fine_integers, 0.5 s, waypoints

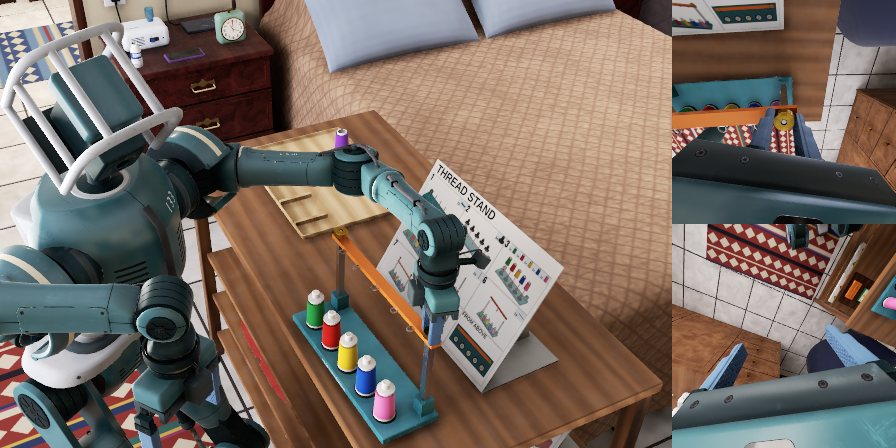R 415 -291 368, 0 0 -100, 0 100 0, 110. L 579 168 222, 0 -2 -100, 65 -76 1, 26. Base. Camera 924 -804 1220, -39 70 -60, 88 48 0
41467,-29053,36796,2,31416,3,11000,57906,16762,22215,29342,10729,-175,2623,0,0,0

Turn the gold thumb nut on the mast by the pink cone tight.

41458,-29032,36804,1,31415,0,11000,57875,16846,22607,29346,10723,-173,4025,-4,2,0
